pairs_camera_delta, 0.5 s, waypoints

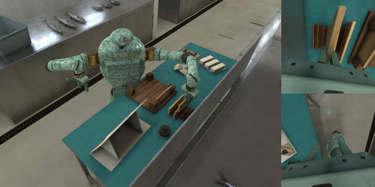R -411 -38 1388, 0 71 71, -81 -42 42, 60. L 334 53 1370, -1 72 70, -70 -50 51, 12. Base. Camera 1162, 0 -70 -71

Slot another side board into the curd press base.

R: position x=+0 y=+0 z=+0 | L: position x=-121 y=-39 z=+36 rotation rx=+0.0 ry=+23.6 rz=+23.1 grip=-12 | base forward=+0 left=+0 turn_left=+0.0
